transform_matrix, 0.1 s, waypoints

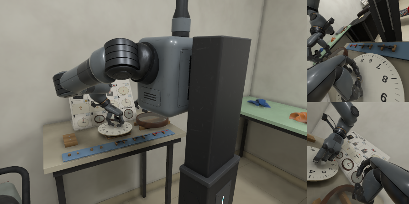R 490 -178 108, 41 12 -91, 87 25 42, 8, tips 17 29 108, 25 63 108, 6 44 75, -13 40 66. L 509 -6 38, 1 1 -100, 68 74 1, 6, tips 17 -30 107, 25 -60 109, 6 -45 63, -13 -42 57. Base. Camera -387 534 483, 70 -66 -27, -68 -73 1
right matrix: -0.280 0.869 0.407 0.490 0.960 0.255 0.116 -0.178 -0.003 0.423 -0.906 0.108; gripper: 0.008; thumb: 0.017 0.029 0.108; index: 0.025 0.063 0.108; middle: 0.006 0.044 0.075; ring: -0.013 0.040 0.066
left matrix: -0.738 0.675 0.005 0.509 0.675 0.738 0.006 -0.006 0.000 0.008 -1.000 0.038; gripper: 0.006; thumb: 0.017 -0.030 0.107; index: 0.025 -0.060 0.109; middle: 0.006 -0.045 0.063; ring: -0.013 -0.042 0.057
base: 0.000 0.000 0.000

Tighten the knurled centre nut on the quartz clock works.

right matrix: -0.280 0.869 0.407 0.489 0.960 0.255 0.117 -0.178 -0.002 0.423 -0.906 0.108; thumb: 0.017 0.029 0.107; index: 0.026 0.063 0.109; ring: -0.013 0.040 0.067
left matrix: -0.082 0.997 0.008 0.504 0.997 0.082 0.009 -0.005 0.008 0.009 -1.000 0.038; gripper: 0.000; thumb: 0.019 -0.036 0.105; index: 0.024 -0.052 0.105
base: 0.000 0.000 0.001
